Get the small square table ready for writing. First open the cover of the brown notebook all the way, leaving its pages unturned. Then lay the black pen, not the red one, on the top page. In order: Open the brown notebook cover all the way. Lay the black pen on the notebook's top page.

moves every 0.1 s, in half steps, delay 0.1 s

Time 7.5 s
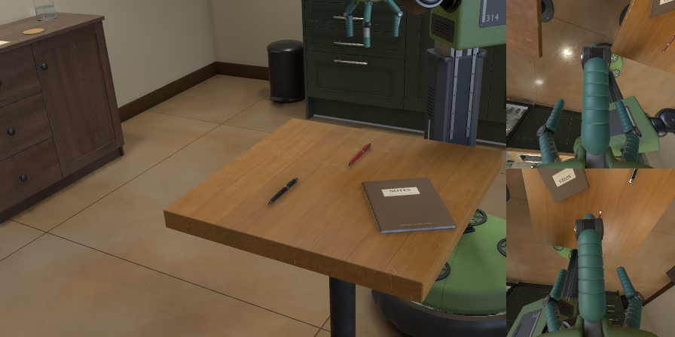C526 R561589584500600500402500478102e543538652 L673553567500600500402500478102e697527625

hold
R507508490499500501500
R515520476496498504500
R530542451493496507500
R543560430489496511500
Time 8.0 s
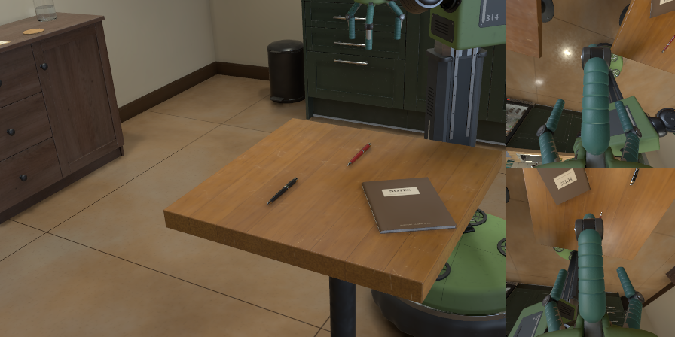C526 R563592581498600498403498478102e544538649 L673553568500600500402500478102e697527625

R550576417486496514500
R551584413485496516500
R550590417486494514500e537490410
R547594420485494513500e544490409
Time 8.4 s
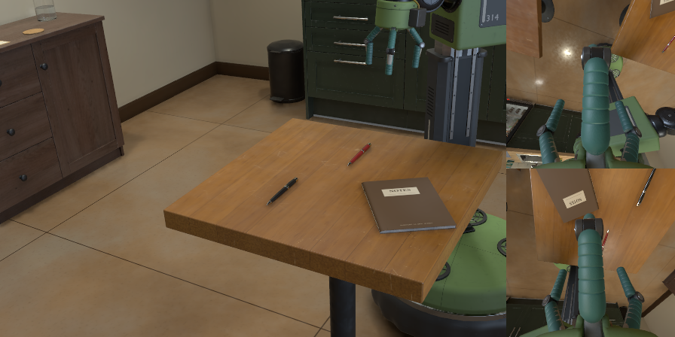C526 R572606567489599491404487476102e548536634 L673553567500600500402500478102e697527625

R544600426483494514500
R541606431483494514500
R537612439483494514500
R532616447483494514500e547532409
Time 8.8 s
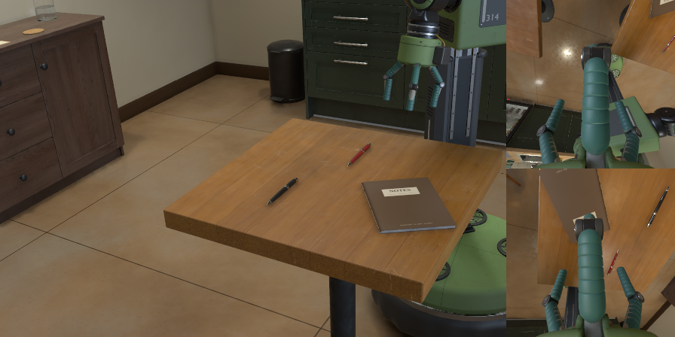C526 R579624555480596482406476474102e557536617 L673553567500600500402500478102e697527625

R523620456483494514500e535550415
R519624466485494513500e523570422
R512612476486494512500e522568435
R507590487489494509500
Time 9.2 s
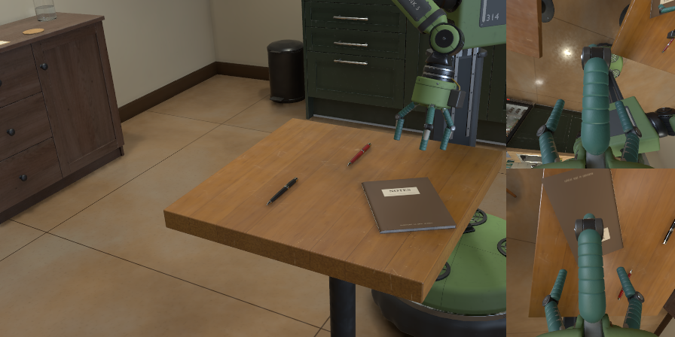C526 R583645548473593474410466473102e563546603 L673553567500600500402500478102e697527625

R503556494492496506500
R501526499
hold
hold
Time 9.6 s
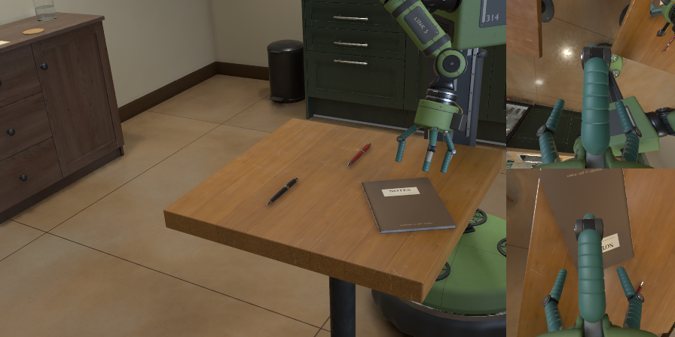C526 R583652547471591470411462473102e565550599 L673553567500600500402500478102e697527625

hold
R499504499
R496518499
R493536499
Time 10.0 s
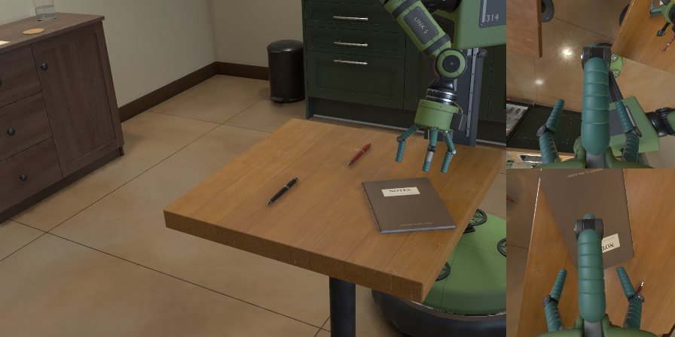C526 R583653547471591470411463473102e565550599 L673553567500600500402500478102e697527625

R492546500
R492546500
R494536500
R494524500
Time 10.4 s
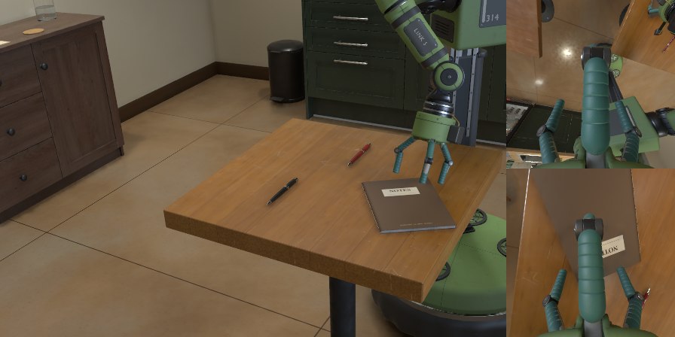C526 R581661547471591470411463473102e566555596 L673553567500600500402500478102e697527625

R493514499
R492508500
R489504500
R487502502
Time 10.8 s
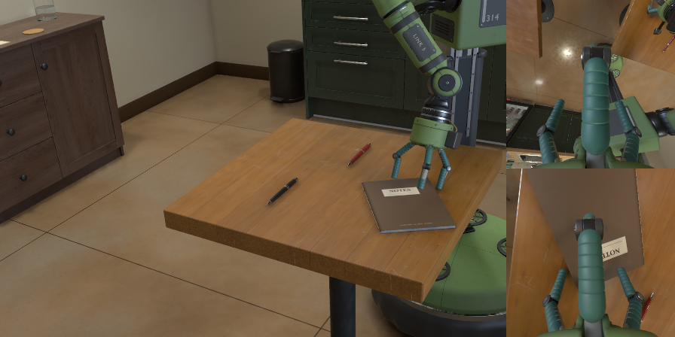C526 R581662547472591470411463473102e566556596 L673553568500600500402500478102e697527625

R489496500500500503500
R492488500500500506500
R496476499499500513500
R499464499499500518500
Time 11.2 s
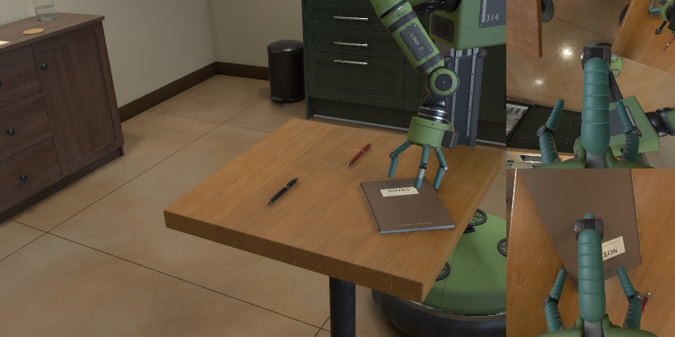C526 R579660547468590470413460473102e565555597 L673553567500600500402500478102e697527625

R499454499499500524500e523478494
R494446500499500527500e513484498
R489444500499500527500e501490504
R482442499500500525500e496490507
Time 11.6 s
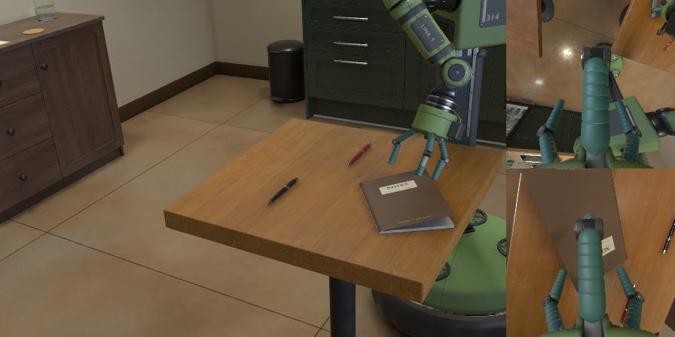C526 R578652547456584469419448473102e568552596 L673553567500600500402500478102e697527625

R476446499500500520500e486488514
R473454499e486486517
R480472500500500506500e489488514
hold
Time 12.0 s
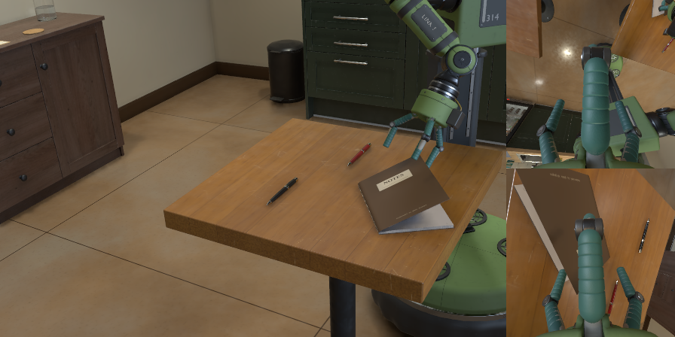C526 R574644547449580469424441473102e566550599 L673553567500600500402500478102e697527625

R497498500
hold
hold
R485484504497504492488
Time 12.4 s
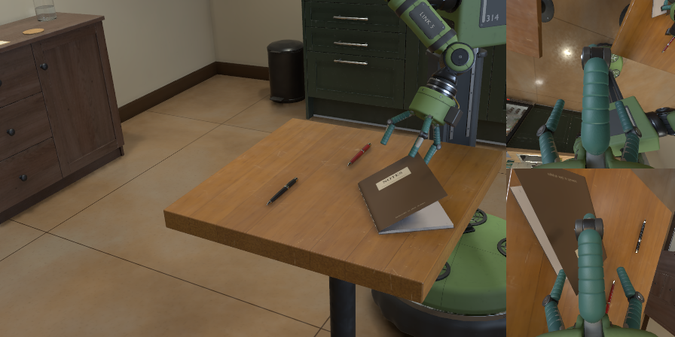C526 R574643547448580469424441473102e566549599 L673553567500600500402500478102e697527625

R468468508494508480465
R451454508492512468500
R441454507491512461460
R436460502489510459480
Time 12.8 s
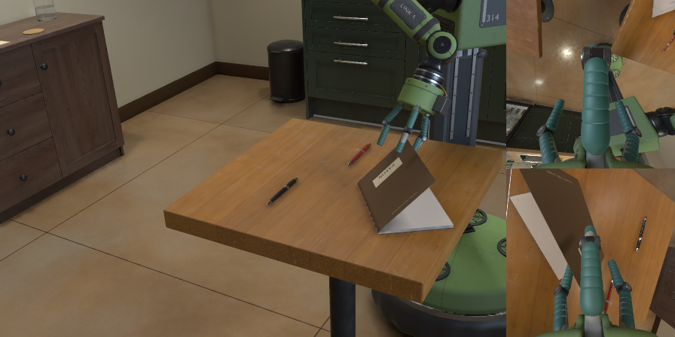C526 R567637548460586468414453480053e552550611 L673553567500600500402500478102e697527625

R432468498488510458491
R433480497487508462500
R439488494490508465500e443568582
R439496494488508466503e468532561
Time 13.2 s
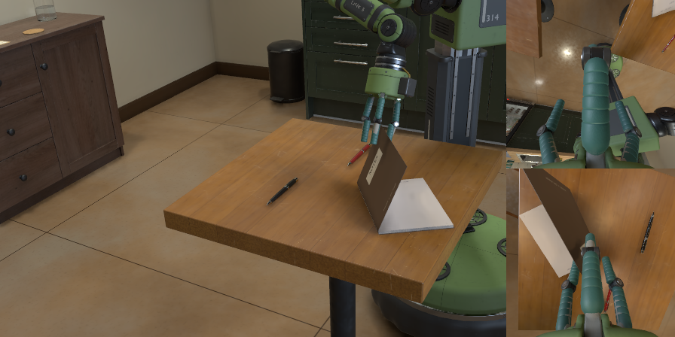C526 R555633548480591463404474487044e537563630 L673553567500600500402500478102e697527625

R431500491487508465500e485490553
R421506493484512465512
R412516493481512465500
R409526493483512469508
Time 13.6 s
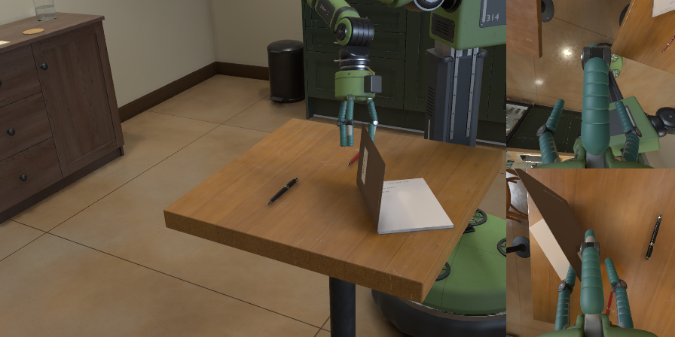C526 R543633546498590456400494494057e535562638 L673553567500600500402500478102e697527625

R406536490485508475500
R414544491491506483500
R422556494497502492500
R436564497
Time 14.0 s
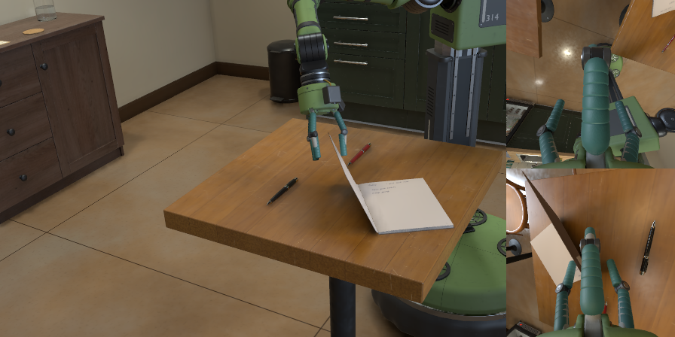C526 R527640545507586450400507498064e533568639 L673553567500600500402500478102e697527625

R448570499
R460566501
R469562501
R477554500
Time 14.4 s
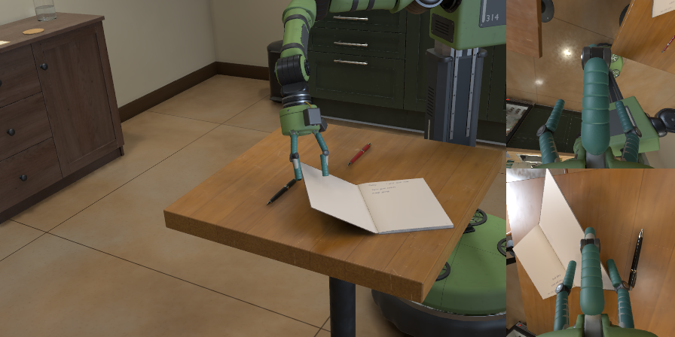C526 R519652545507586450400507498064e533576635 L673553567500600500402500478102e697527625

R483546500
R484534499
R483520500
R480508500
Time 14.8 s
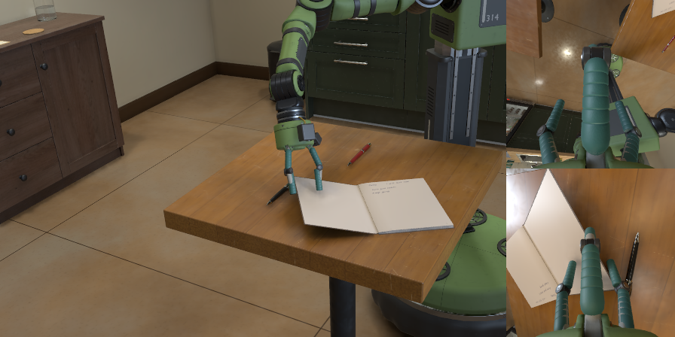C526 R516659545507586450400507498064e534582633 L673553567500600500402500478102e697527625

R480496500
R483492500
hold
hold
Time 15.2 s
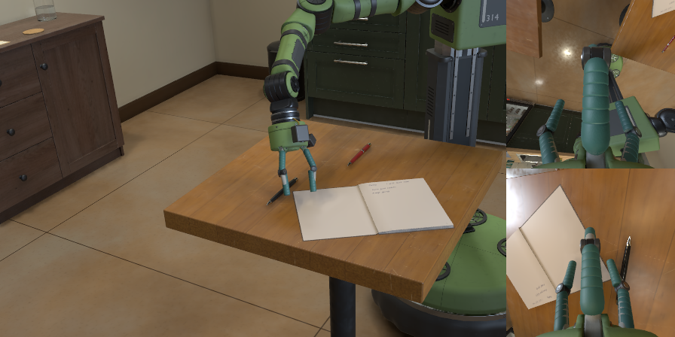C526 R513658545507586450400507498064e534582633 L673553567500600500402500478102e697527625

R499498499
hold
hold
R500492503507494501482
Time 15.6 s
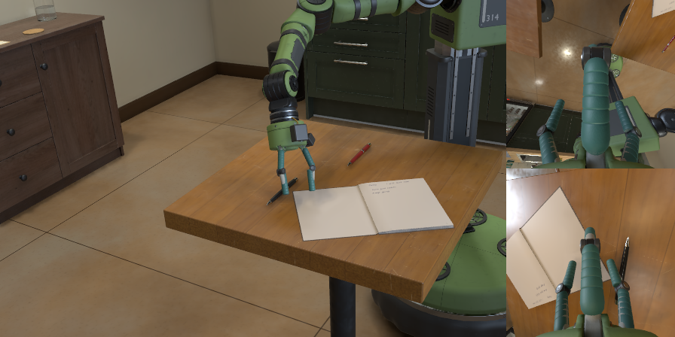C526 R513658545507586450400507498064e534582633 L673553567500600500402500478102e697527625

R500482508513488504500
R497474520523478508500
R495472534527474512500
R492476545531470514500
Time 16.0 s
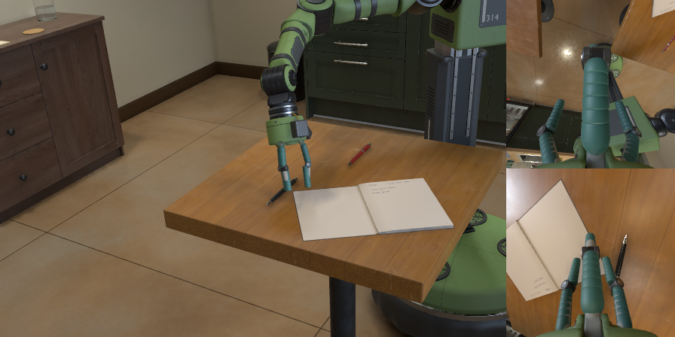C526 R513654547508592461401503488046e535583632 L673553567500600500402500478102e697527625

R490484551531470514500
R490492554533470512500
R490498554533470512500
R491500555533470512500
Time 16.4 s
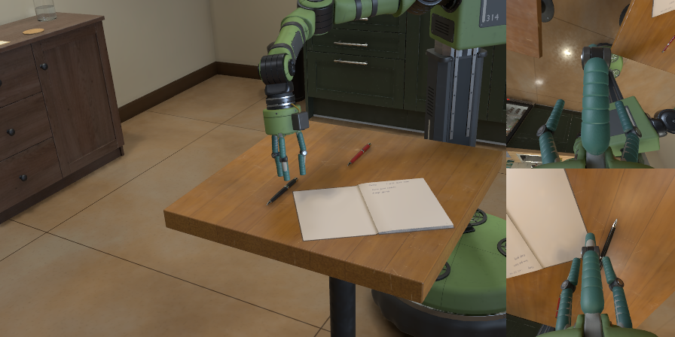C526 R511652557506598480404500471046e535583631 L673553567500600500402500478102e697527625

R491502552533472512500
R492502545527476509500
R495502534520482508500
R496502521511488505500
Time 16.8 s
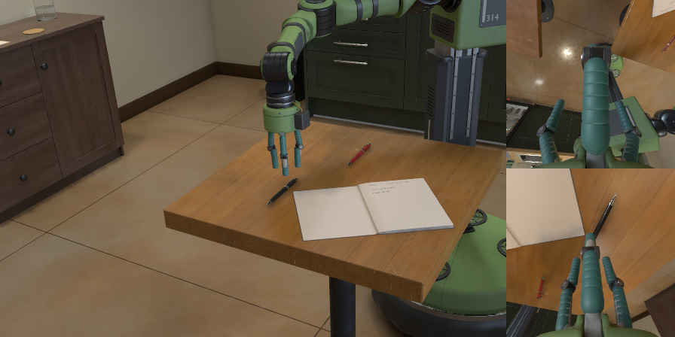C526 R510652565501600497410500456046e535584630 L673553567500600500402500478102e697527625

hold
hold
hold
hold
R506524494
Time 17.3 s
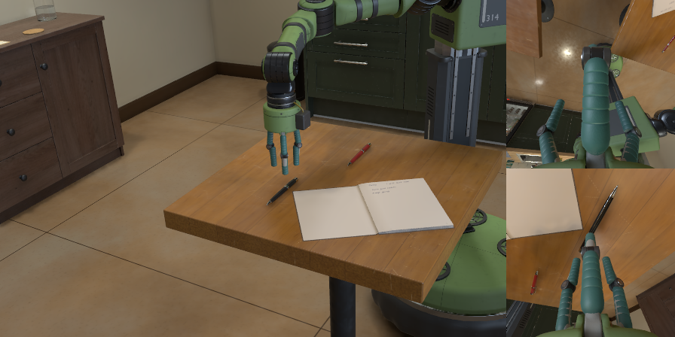C526 R509652566500600500411500454046e535584630 L673553567500600500402500478102e697527625

R511548491
R513564490
R508556494
R504540496
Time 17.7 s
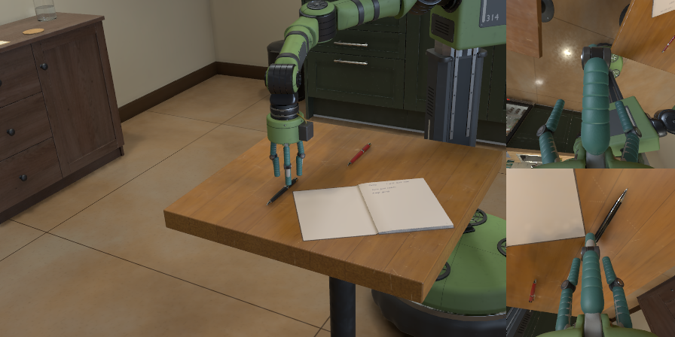C526 R511661565500600500411500454046e536588628 L673553567500600500402500478102e697527625

R503524500
R500514500
R499508501
hold
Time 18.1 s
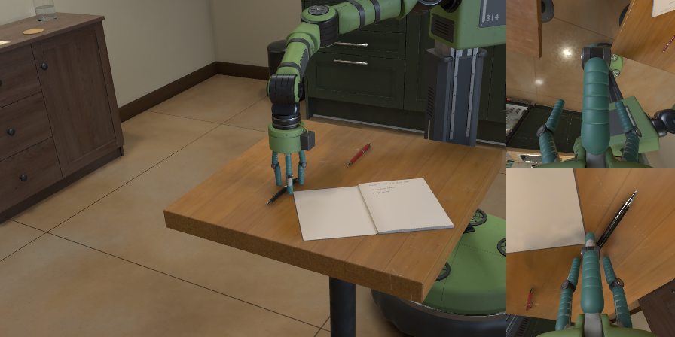C526 R511664564500600500411500454046e537590627 L673553567500600500402500478102e697527625

hold
hold
R500498500500500500460
R500498500500500500460
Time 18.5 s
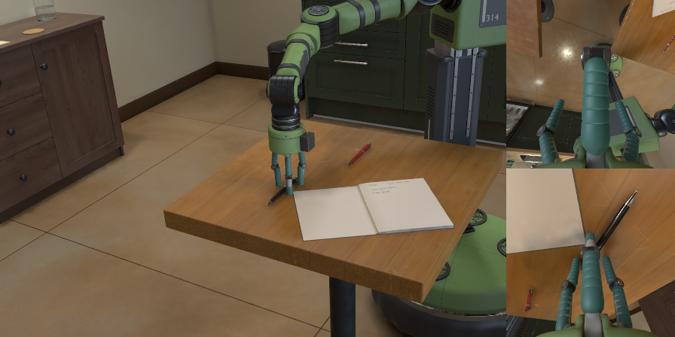C526 R511665565500600500411500454045e537590627 L673553567500600500402500478102e697527625

R500500500500500500460
R500500500500500500469
hold
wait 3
R500488500
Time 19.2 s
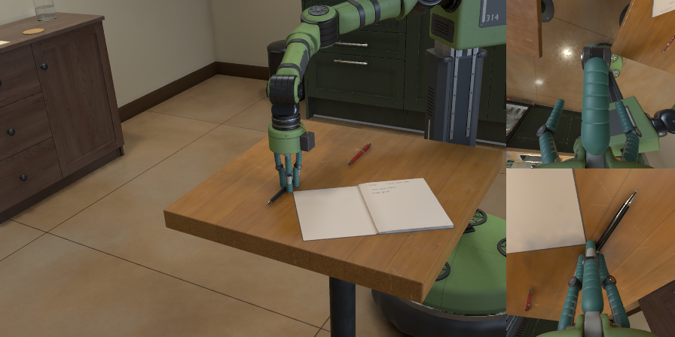C526 R511665565500600500411500454021e537590628 L673553567500600500402500478102e697527625

R504474499
R521460493500496500500
R546456484500492500500
R577462475500486500500
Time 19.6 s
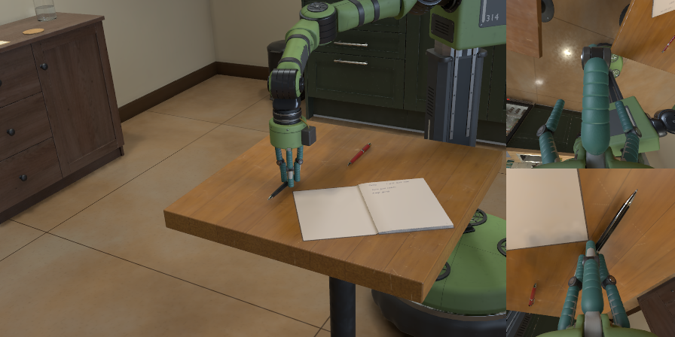C526 R514659564500600500412500452021e536587629 L673553567500600500402500478102e697527625

R600468466500484500500
R615480461501482499500
R620486460501482499500
R618492461501482499500
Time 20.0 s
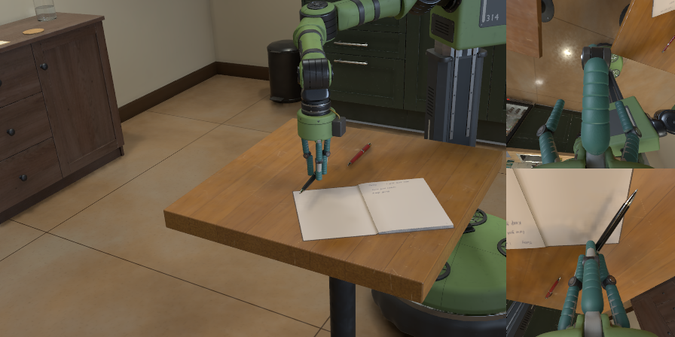C526 R533655557500600500417500444021e537589627 L673553567500600500402500478102e697527625

R617496460500482500500
R617500460500482500500
R620504460500482500500
R620508460499482499500
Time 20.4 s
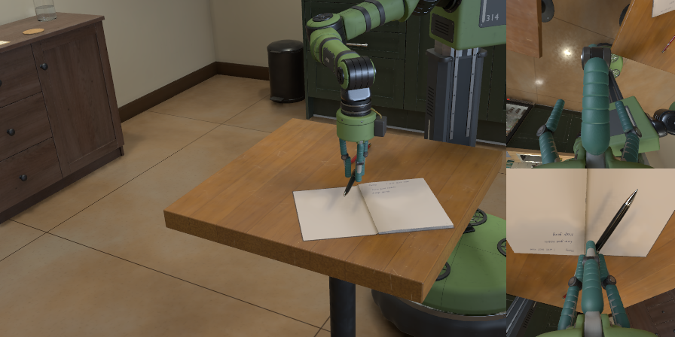C526 R553654551500600500424500435021e542595619 L673553567500600500402500478102e697527625

R618514461499484499500
R603522466499486499500
R582530473500486500500
R549532484
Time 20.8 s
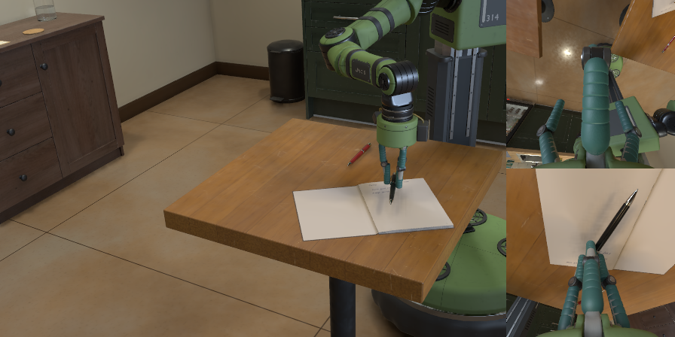C526 R572658544500600500430500428021e550602611 L673553567500600500402500478102e697527625

R521532493
R504524499
R499518501e499498501
hold
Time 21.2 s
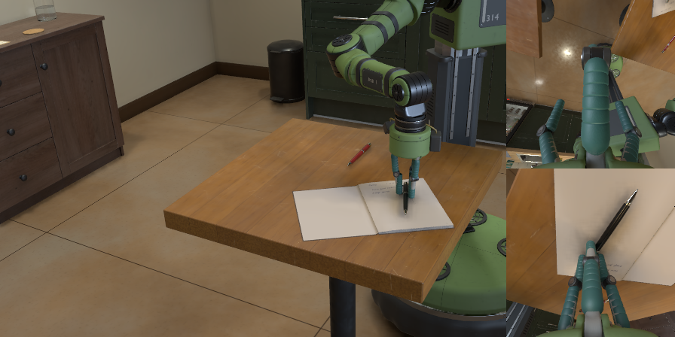C526 R575662543500600500432500427021e552605610 L673553567500600500402500478102e697527625

hold
hold
hold
R500500500500500500517
hold
